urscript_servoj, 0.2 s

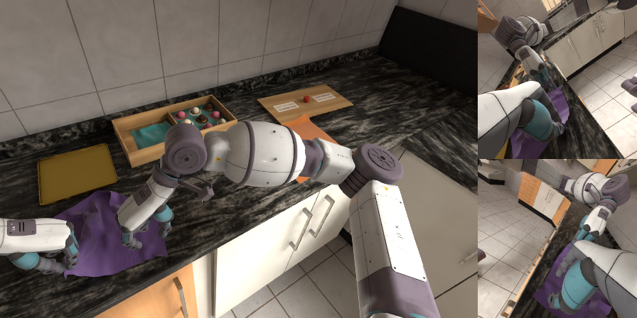R joints 123 45 -76 117 -73 67 158, 595 -11 71, 0 0 -100, -5 100 0, 23, tips 21 28 153, 22 87 155, 9 54 93. L joints 121 62 -73 118 113 -70 -32, 605 166 80, 1 0 -100, -6 100 0, 0, tips 22 -49 153, 24 -69 155, 9 -56 79. Torso joints 301. Base. Camera 226 -8 662, 61 -38 -70, -47 -88 7
servoj([2.1419, 0.7878, -1.3252, 2.0453, -1.2655, 1.1722, 2.7610]) # right
rq_move(206) # right
set_thumb([0.021, 0.028, 0.153]) # right
set_index([0.022, 0.087, 0.155]) # right
set_middle([0.009, 0.054, 0.093]) # right
servoj([2.1173, 1.0891, -1.2719, 2.0639, 1.9754, -1.2295, -0.5502]) # left
rq_move(255) # left
set_thumb([0.022, -0.049, 0.153]) # left
set_index([0.024, -0.069, 0.155]) # left
set_middle([0.009, -0.056, 0.079]) # left
set_torso([0.301])
set_base([0.000, 0.000, 0.0000])

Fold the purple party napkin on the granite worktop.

servoj([2.1217, 0.7848, -1.3453, 2.0644, -1.3106, 1.1403, 2.7915]) # right
rq_move(208) # right
set_thumb([0.021, 0.029, 0.153]) # right
set_index([0.022, 0.088, 0.155]) # right
set_middle([0.008, 0.054, 0.093]) # right
servoj([2.0954, 1.1150, -1.2835, 2.0827, 1.9655, -1.2090, -0.5692]) # left
rq_move(254) # left
set_thumb([0.024, -0.067, 0.147]) # left
set_index([0.028, -0.051, 0.149]) # left
set_torso([0.300])
set_base([0.000, 0.000, 0.0002])
